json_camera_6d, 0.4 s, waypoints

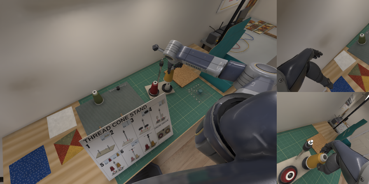R 205 -140 740, 0 59 81, 59 -66 47, 34, tips 15 20 124, 24 70 126, 6 69 125, -10 43 56, -22 42 51. L -509 84 388, 0 58 81, 39 75 -54, 96, tips 15 12 123, 21 -106 124, 4 -106 125, -13 -107 122, -28 -104 102. Base. Head -23 54. Camera 735, 0 -58 -81
{"right": {"position": [0.205, -0.140, 0.740], "rotation": [-0.809, -0.476, 0.344, 0.588, -0.656, 0.474], "gripper": 0.034, "thumb": [0.015, 0.020, 0.124], "index": [0.024, 0.070, 0.126], "middle": [0.006, 0.069, 0.125], "ring": [-0.010, 0.043, 0.056], "little": [-0.022, 0.042, 0.051]}, "left": {"position": [-0.509, 0.084, 0.388], "rotation": [0.922, -0.316, 0.225, 0.388, 0.748, -0.538], "gripper": 0.096, "thumb": [0.015, 0.012, 0.123], "index": [0.021, -0.106, 0.124], "middle": [0.004, -0.106, 0.125], "ring": [-0.013, -0.107, 0.122], "little": [-0.028, -0.104, 0.102]}, "base": [0.000, 0.000, 0.000], "head": [-0.399, 0.948]}

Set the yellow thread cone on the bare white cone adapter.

{"right": {"position": [0.222, -0.134, 0.761], "rotation": [-0.801, -0.486, 0.350, 0.599, -0.651, 0.466], "gripper": 0.019, "thumb": [0.018, 0.041, 0.119], "index": [0.023, 0.059, 0.123], "middle": [0.005, 0.061, 0.122], "ring": [-0.010, 0.043, 0.056], "little": [-0.022, 0.042, 0.051]}, "left": {"position": [-0.510, 0.084, 0.388], "rotation": [0.922, -0.316, 0.225, 0.388, 0.748, -0.538], "gripper": 0.096, "thumb": [0.015, 0.012, 0.123], "index": [0.021, -0.106, 0.124], "middle": [0.004, -0.106, 0.125], "ring": [-0.013, -0.107, 0.122], "little": [-0.028, -0.104, 0.102]}, "base": [0.000, 0.000, 0.000], "head": [-0.396, 0.947]}
